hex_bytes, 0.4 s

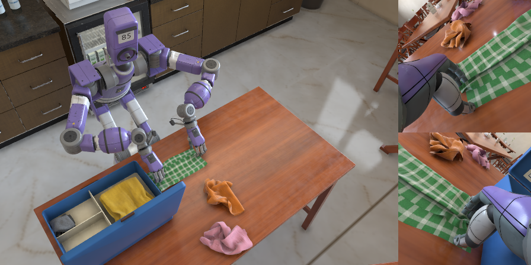R -154 1470 965, 1 100 -1, 63 -2 -78, 48, tips 15 15 124, 21 79 126, 4 79 125, -12 77 122. L 27 1470 1108, 1 100 -2, -56 2 83, 44, tips 15 -16 124, 21 -77 126, 4 -74 125, -13 -75 122. Base. Camera 1486, 3 77 64, 100 -3 0

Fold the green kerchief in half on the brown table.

7FF7BA7F68008008007DC8008008008007F37F98007F280480080080080A8457F880080080084D80080080080180E7FF800800800800800800800800800
